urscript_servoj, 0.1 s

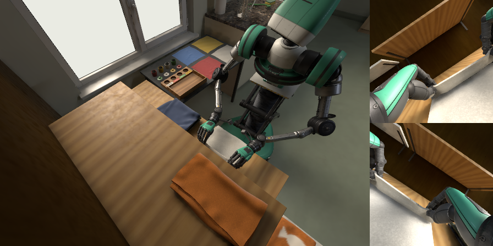R joints 25 27 -42 92 -58 -27 93, 629 -92 45, 75 17 -64, 63 8 77, 0, tips 15 42 124, 22 52 126, 5 49 125, -12 47 122, -28 49 109. L joints 31 32 -49 90 -60 -29 102, 636 100 46, 76 -18 -63, -62 10 -78, 0, tips 15 -41 125, 23 -53 126, 6 -51 125, -13 -47 122, -28 -49 109. Torso joints 224. Base. Camera 1035 202 949, -39 -43 -81, -69 73 -6
servoj([0.4424, 0.4702, -0.7323, 1.6032, -1.0184, -0.4700, 1.6283]) # right
rq_move(255) # right
set_thumb([0.015, 0.042, 0.124]) # right
set_index([0.022, 0.052, 0.126]) # right
set_middle([0.005, 0.049, 0.125]) # right
set_ring([-0.012, 0.047, 0.122]) # right
set_little([-0.028, 0.049, 0.109]) # right
servoj([0.5357, 0.5548, -0.8537, 1.5794, -1.0516, -0.5098, 1.7801]) # left
rq_move(255) # left
set_thumb([0.015, -0.041, 0.125]) # left
set_index([0.023, -0.053, 0.126]) # left
set_middle([0.006, -0.051, 0.125]) # left
set_ring([-0.013, -0.047, 0.122]) # left
set_little([-0.028, -0.049, 0.109]) # left
set_torso([0.224])
set_base([0.000, 0.000, 0.0000])

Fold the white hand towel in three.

servoj([0.4266, 0.4608, -0.7210, 1.5955, -1.0746, -0.4568, 1.6682]) # right
set_thumb([0.022, 0.085, 0.096]) # right
set_index([0.018, 0.025, 0.112]) # right
set_middle([0.005, 0.037, 0.118]) # right
set_little([-0.027, 0.049, 0.109]) # right
servoj([0.5260, 0.5538, -0.8502, 1.5768, -1.0750, -0.5077, 1.7970]) # left
set_thumb([0.022, -0.086, 0.096]) # left
set_index([0.018, -0.024, 0.112]) # left
set_middle([0.005, -0.038, 0.118]) # left
set_base([0.000, 0.000, 0.0001])
